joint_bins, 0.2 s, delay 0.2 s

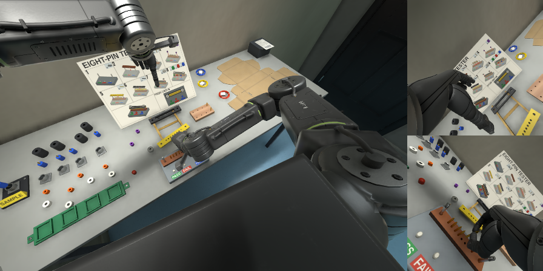R joints 66 38 -106 128 12 -75 86, 398 -50 885, 9 0 -100, 94 34 8, 0, tips 15 30 90, 16 44 92, 6 37 56, -9 35 50, -18 34 45. L joints 111 10 -106 89 74 -71 84, 567 -47 1120, 0 0 -100, -100 0 0, 81, tips 13 10 103, 18 -89 104, 3 -90 105, -11 -90 102, -24 -88 86. Torso joints 780. Base. Camera 116 -29 1434, 47 -21 -86, -40 -92 0

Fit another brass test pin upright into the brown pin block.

127 128 128 125 127 130 127 1 128 128 128 128 128 128 128 128 128 128 128 128 128 128 128 128 128 128 128 128 128 128 255 128 128 128 128 128 128 128 128 128 128 128 128 128 128 128 128 128 128 128
